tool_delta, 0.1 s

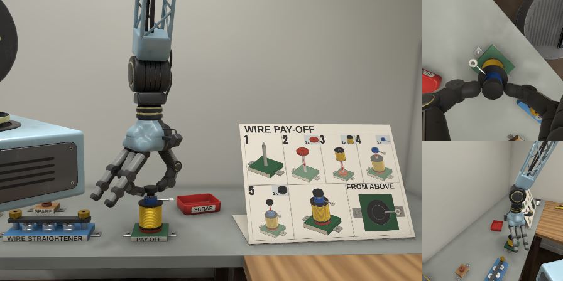R -136 281 895, 2 100 0, -71 1 -70, 36, tips 0 -31 157, 30 125 157, 0 28 160, -30 124 157. Base. Camera 389, 0 17 99, 100 -3 0

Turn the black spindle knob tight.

R500500500500500472492t500504500i500500500m500495500 B500500500
